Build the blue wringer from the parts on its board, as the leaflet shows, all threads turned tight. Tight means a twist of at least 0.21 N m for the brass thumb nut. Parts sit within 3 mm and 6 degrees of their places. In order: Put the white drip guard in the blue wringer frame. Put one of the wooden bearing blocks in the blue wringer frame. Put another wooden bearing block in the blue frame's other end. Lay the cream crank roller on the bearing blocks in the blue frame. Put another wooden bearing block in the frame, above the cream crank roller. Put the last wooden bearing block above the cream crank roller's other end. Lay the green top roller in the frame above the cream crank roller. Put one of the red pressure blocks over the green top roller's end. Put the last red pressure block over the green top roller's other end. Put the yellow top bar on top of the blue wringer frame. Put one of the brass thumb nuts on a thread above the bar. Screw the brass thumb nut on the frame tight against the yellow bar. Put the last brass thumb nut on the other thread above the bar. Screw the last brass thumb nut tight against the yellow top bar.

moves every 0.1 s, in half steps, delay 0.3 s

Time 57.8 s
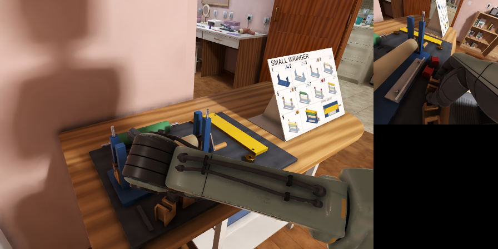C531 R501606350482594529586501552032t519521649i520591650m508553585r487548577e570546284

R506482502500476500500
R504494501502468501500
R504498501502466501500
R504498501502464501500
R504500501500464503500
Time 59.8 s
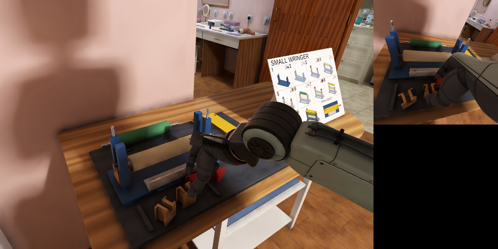C531 R502597352464593494486501599033t519520649i520593650m507552589r487548580e603550271

R502500501500468500500
R502500501502472501500
R502500501502476501500
R504502501500484500500
R506506502500492500500
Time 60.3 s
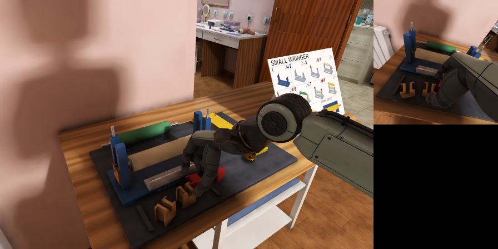C531 R503597352467593483455501589033t519520649i520593650m507552589r487548580e601550271

hold
hold
hold
hold
hold
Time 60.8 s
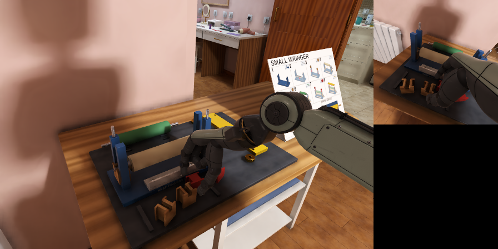C531 R504597353468593480446500584033t519520649i520593650m507552589r487548580e600550272

R502504497
hold
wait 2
R497514498500496500500t500504500i500496500
R492526494500492500500t500505500i500494500
R490532493500492500500t500505500i500494500
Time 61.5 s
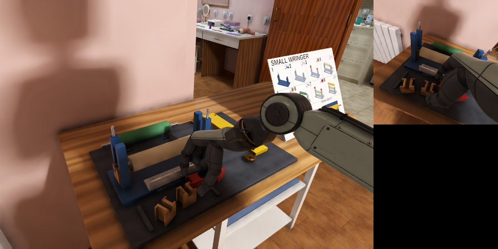C531 R504598353468593480446500584033t519520649i520593650m507552589r487548580e600550272

R490532493t500504500i500494500
R493526493501498498500t500504500i500493500
R495518494504498498500t500504500i500493500
R496512495t500504500i500493500
R498508496501500498500t500504500i501493500
